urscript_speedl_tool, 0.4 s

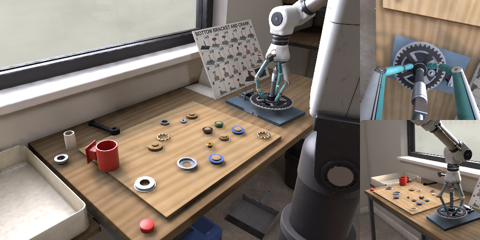R 354 468 1103, 0 100 0, -42 0 91, 44, tips 0 -28 199, 25 14 199, -25 14 199. Base. Camera 532, 0 46 89, 100 0 0

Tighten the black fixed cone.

speedl(in_tool([-0.001, 0.000, 0.001, 0.00, 0.00, 0.25]), a=5)
rq_move(208)
set_thumb([0.000, 0.006, 0.000])
set_index([-0.013, -0.007, 0.000])
set_middle([0.005, -0.001, 0.000])
set_base([0.000, 0.000, 0.000])
